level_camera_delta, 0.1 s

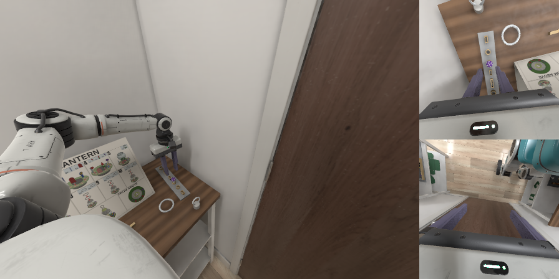R 378 214 -113, 0 100 0, -76 0 64, 128. L -189 494 507, 0 100 0, -73 0 -68, 39. Base. Head 40 32. Camera 590, 0 53 85, 100 0 0

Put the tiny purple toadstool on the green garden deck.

R500500500 L502509497500501500500 E500500
